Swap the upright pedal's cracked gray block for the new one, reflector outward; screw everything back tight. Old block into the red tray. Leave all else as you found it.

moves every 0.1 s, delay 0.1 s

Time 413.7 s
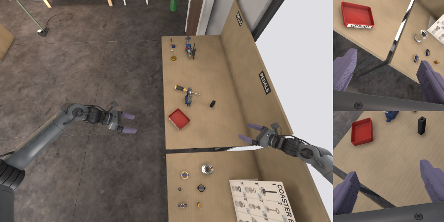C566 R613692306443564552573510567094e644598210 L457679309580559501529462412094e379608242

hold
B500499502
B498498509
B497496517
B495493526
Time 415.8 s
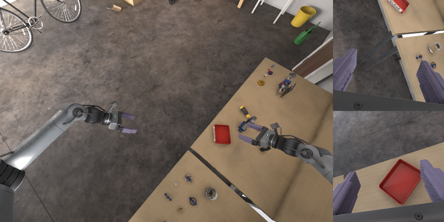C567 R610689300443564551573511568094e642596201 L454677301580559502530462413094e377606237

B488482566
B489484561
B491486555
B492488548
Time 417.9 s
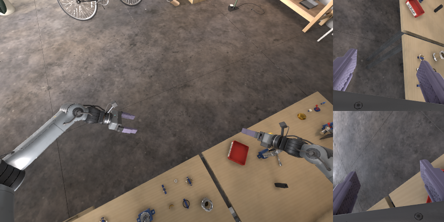C566 R615692306456574552582556490094e639600206 L454679312580559500528462412094e376609246

R516500494478542519500
R516501494480544518500
R516501493481544518500
R516501494482545518500
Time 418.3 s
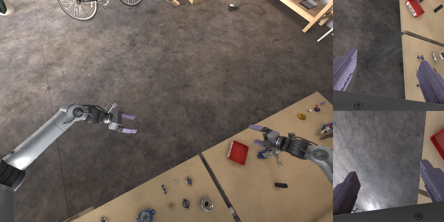C566 R622692303468580550536559428094e635607200 L454679312580559500528462412094e376609246

R517501494484546518500
R516501493486546517500
R516502493488546517500
R517502494490547516500
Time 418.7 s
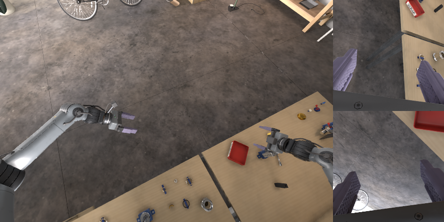C566 R630693300480586548464539415094e630614196 L454679312580559500528462412094e376609246

R517502493491548516500
R516501494492548516500
R516502493494549516500
R517502493496549515500
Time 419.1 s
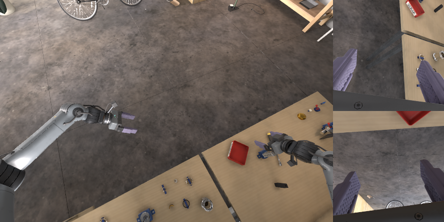C566 R637693297493589545409513460094e624621194 L454679312580559500528462412094e376609246

R516503493498549514500
R517502494500549514500
R516502493501549514500
R516502493503549513500
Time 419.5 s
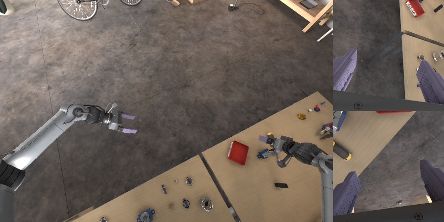C566 R645694294506590543407490534094e615630194 L454679312580559500528462412094e376609246

R516503494505549513500
R515503494507549513500
R515503494508549512500
R514503494510549511500
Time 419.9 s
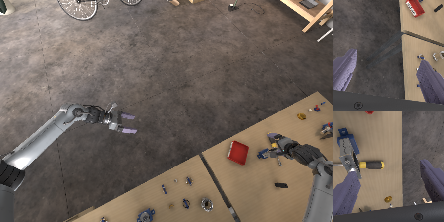C566 R652695291519590539460470587094e603639196 L454679312580559500528462412094e376609246

R513503495512549510500
R512502495513548510500
R512501496515547510500
R512502496517547509500e476508503
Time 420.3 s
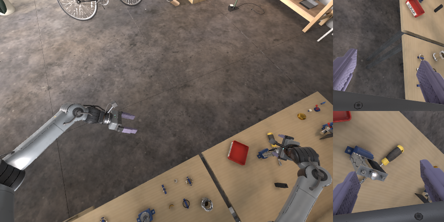C566 R657697289531588536534455582094e587647200 L454679312580559500528462412094e376609246

R511502496518547508500e480506501
R510501496520546507500e479505504
R508501497520543506500e480504507
R505500498513526503500e489502505
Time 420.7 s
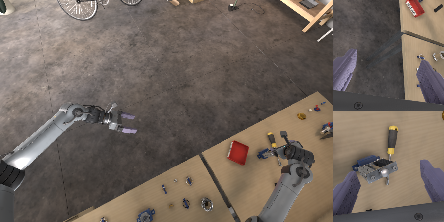C566 R662698287543584532582448523094e577650203 L454679312580559500528462412094e376609246

R502499500504508500500
R502499501500501499500
hold
hold
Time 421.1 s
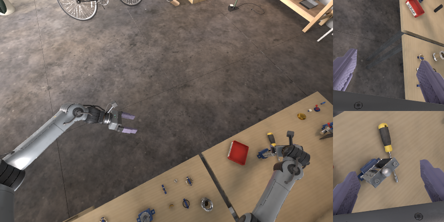C566 R663698286548582530587450497094e574650204 L454679312580559500528462412094e376609246

R500499500
Re499503500 L500503500e500503500
R500499500e499508500 L500507500e500508500
Re500512500 L500512500e500512500
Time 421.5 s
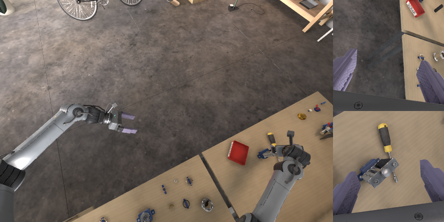C566 R665694285549582530586450497094e575647203 L456677313580559500528462412094e378605247

Re500515501 L500514500e500514500
Re500517501 L500515500e499516500
Re500516502 L500515500e499516500
R500500500e500514502 L500513500e500513500
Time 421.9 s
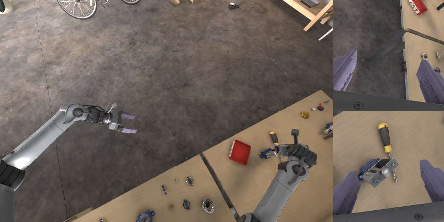C567 R665690279549582530586450496094e574649198 L456679309580559499527462411094e377607244

Re500510501 L500509500e500510500
R500501500 L500505500
hold
hold
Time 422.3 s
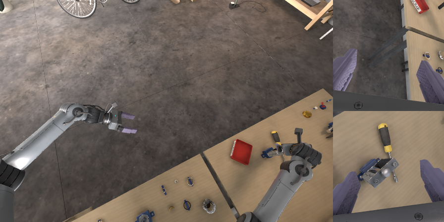C566 R666686281549582530586450497094e576650200 L457678308580559500528462412094e379608242

hold
R506501498504516512460
R511503496507532524460
R512508498507539527460
R513515495504541526500
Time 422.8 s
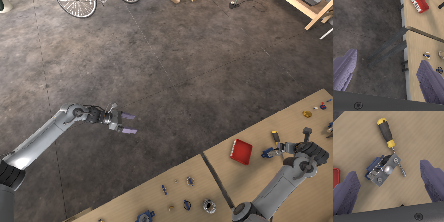C566 R669687280540588525591466474094e576650211 L457679308580559500528462412094e379608242

R512521494501542524469
R509523496498542522500e536484532 L500500500
R505521496495542520500e540478534
R502515497494540517500e539474532
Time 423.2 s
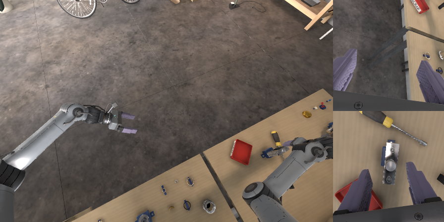C566 R674695278515598509562498422054e589645227 L457679308580559500528462412094e379608242

R500507498495525510500e524481520
R499502499
hold
hold
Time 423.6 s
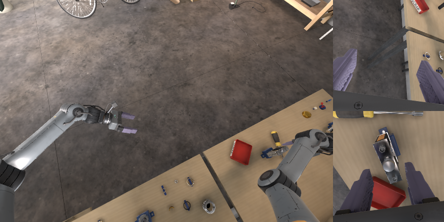C566 R674699277500600500528500404051e600637236 L457679308580559500528462412094e379608242

R501500500500500500500
R500500500
hold
hold
hold
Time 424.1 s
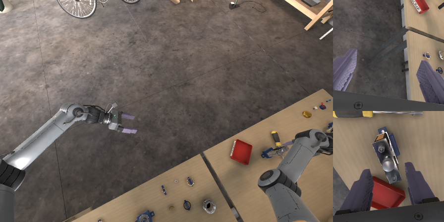C566 R674700277500600500528500404051e600637236 L457679308580559500528462412094e379608242

R500509500
R500517501e498496512
R499518501e498496513
R500514501
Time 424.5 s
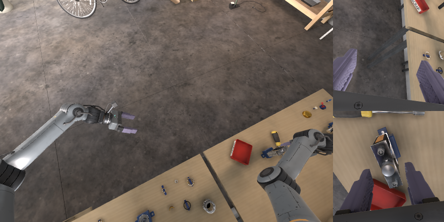C566 R674704278499600500528500404051e600636239 L457679308580559500528462412094e379608242

R500509499
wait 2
R500500500500500500460
R500500500500500500460
R500500500500500500460
hold
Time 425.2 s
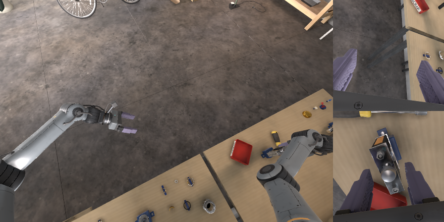C566 R674707277500600500528500404051e599635241 L457679308580559500528462412094e379608242

hold
R500500500500500500463
hold
hold
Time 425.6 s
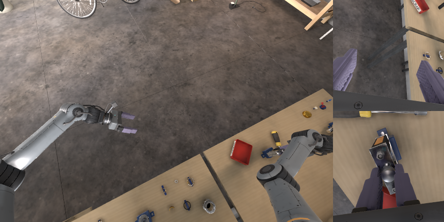C566 R674707277500600500528500404022e599635241 L457679308580559500528462412094e379608242

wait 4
R500500500500476500500
R500499500500453500500
R500499500500446499500
R500500500500446500500
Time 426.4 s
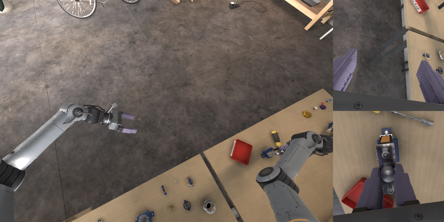C566 R674707277500600500559500419022e599637238 L457679308580559500528462412094e379608242

R500500500500446500500
R500499500500446500500
R500499501500446500500
R500499501500446500500
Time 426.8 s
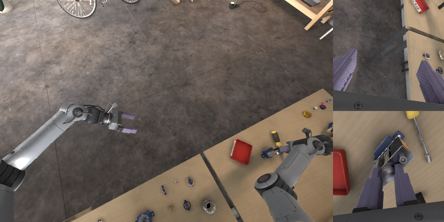C566 R674707277500600500599500489022e598640233 L457679308580559500528462412094e379608242

R500499501500447500500
R500500501500447500500
R500500501500446500500
R499499501500446500500e508498493
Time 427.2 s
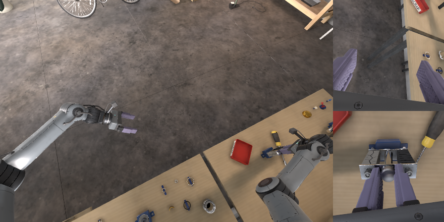C566 R674707277500600500575500566022e598640229 L457679308580559500528462412094e379608242

R499499501500447500500
R499499500500447500500
R499499500500446500500
R499500501500446500500
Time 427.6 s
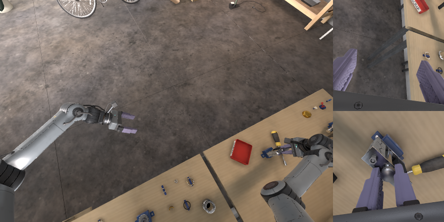C566 R674707277500600500503500600022e602639227 L457679308580559500528462412094e379608242

R499499501500447500500
R499499501500447500500
R499499500499446500500e522487496
R499499500500447500500
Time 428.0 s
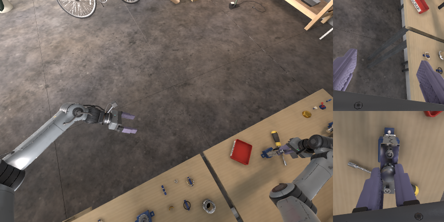C566 R674707277500600500421500561022e611634224 L457679308580559500528462412094e379608242

R499499500500447500500
R499499500500446500500
R499499500500446500500
R499499500500447500500
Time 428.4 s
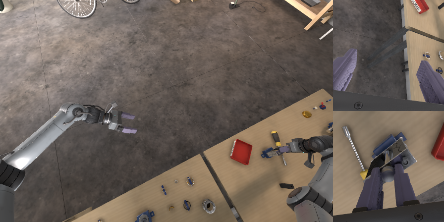C566 R674707277500600500400500493022e618629223 L457679308580559500528462412094e379608242

R499499501500447500500
R499499501500447500500
R499499500500447500500e510490499
R500499500500446500500
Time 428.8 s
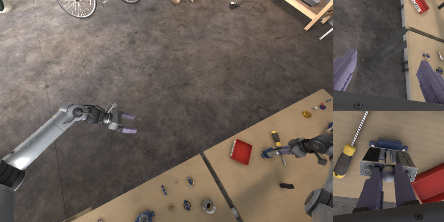C566 R674707277500600500437500422022e625623222 L457679308580559500528462412094e379608242

R500499501500446500500
R500499501500447500500
R499499501501447500500
R500499501501450500510
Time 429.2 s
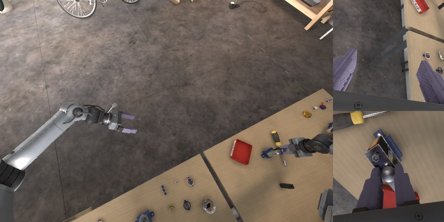C566 R674707277500600499515500401022e630618222 L457678308580559500528462412094e379608242

R500499501500469500506
hold
R499499501501499500500
hold
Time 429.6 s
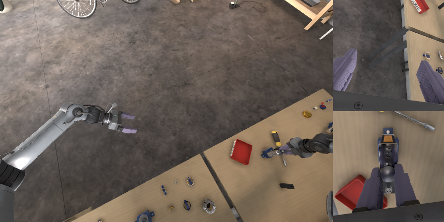C566 R674707277500600499559500419027e632615222 L457678308580559500528462412094e379608242

hold
hold
hold
R501500500500523500500e494507500
R501499500500546500500
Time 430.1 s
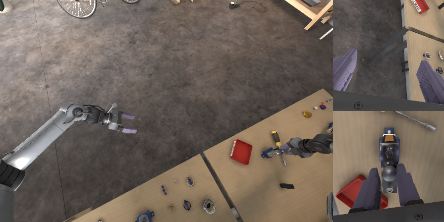C566 R674707277500600500559500419028e632615221 L457678308580559500528462412094e379608242

R499499499499553500500
R500498500499554500500
R500498501500554500500e490512501
R499500500500554500500
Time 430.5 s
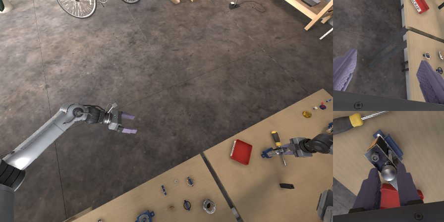C566 R674706277500600500487500401028e628619222 L457679308580559500528462412094e379608242

R499501499500553500500
R501500500500553500500
R501499500500554500500e486514504
R500500500499554500500
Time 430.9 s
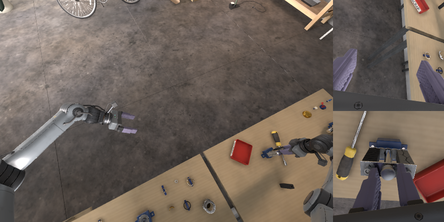C566 R674706277500600500418500442028e624624222 L457679308580559500528462412094e379608242

R499501500499553500500
R500500501500553500500
R500500500500554500500
R500500500500554500500
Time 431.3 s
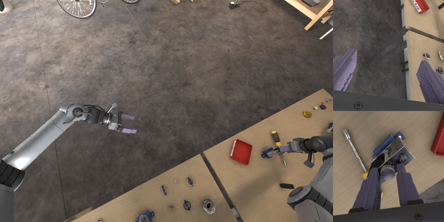C566 R674706277500600500402500521028e616631224 L457678308580559500528462412094e379608242

R500500500500553499500
R500500500499553499500
R500500500500553500500
R501500500500553500500
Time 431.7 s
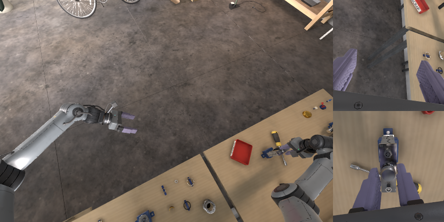C566 R674706277500600500450500587028e608636226 L457678308580559500528462412094e379608242

R500500500500553500500
R500500500500553499500
R500500500499553499500
R500500500499554500500
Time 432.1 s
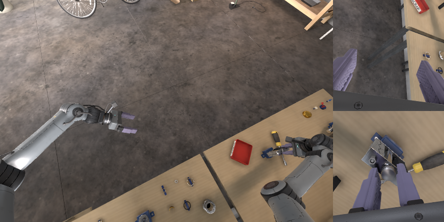C566 R674706277500600500530500595028e601640227 L457678308580559500528462412094e379608242

R500500500500554500500
R500501500500553500500
R501500500500553499500
R501499500500553499500
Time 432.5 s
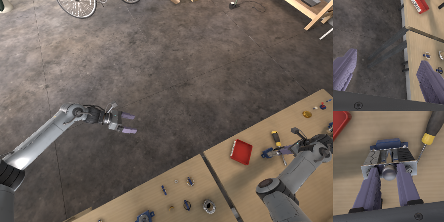C566 R674706277499600500591501542028e598640229 L457678308580559500528462412094e379608242

R500500500500553500500
R500501500499553500500
R500501500499553500500e502496508
R500501500500553500500
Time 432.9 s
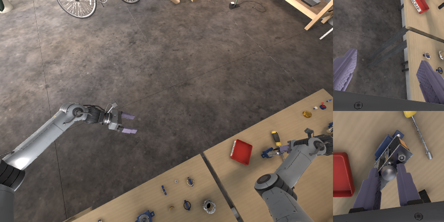C566 R674706278500600500592500462028e598639233 L457678308580559500528462412094e379608242

R500502500500554500500
R501502500500550500500
R501501500499530500500
R500500499499510500500
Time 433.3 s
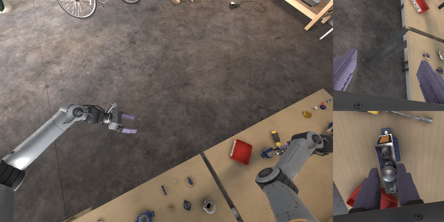C566 R674707278500600501536501407028e599637239 L457678308580559500528462412094e379608242

hold
R499500500500499500473
hold
hold
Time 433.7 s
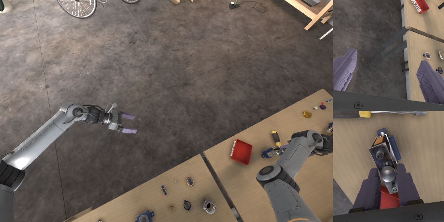C566 R674707277500600500527500404028e599636240 L457678308580559500528462412094e379608242

hold
hold
hold
hold
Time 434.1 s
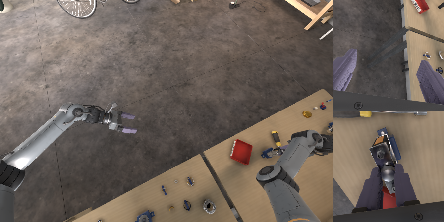C566 R674707277500600500528500404022e599636240 L457678308580559500528462412094e379608242

hold
R500500500500477500500
R501500500500454500500
R501500500500447500500
R500500500500446500500
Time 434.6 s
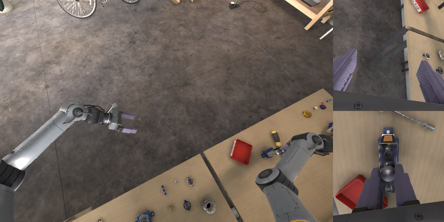C566 R674707277500600500567500425022e598637237 L457679308580559500528462412094e379608242

R500500501500446500500
R500500501500446500500
R500500501500446500500
R500500501500446500500
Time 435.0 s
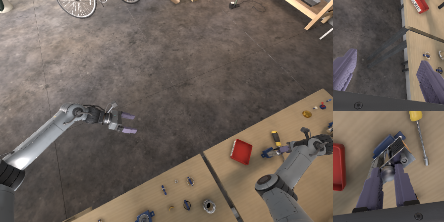C566 R674707277500600500600500499022e598640232 L457679308580559500528462412094e379608242

R500500501500447500500
R500500501500447500500
R499500501500446500500
R499500501500446500500e509497494
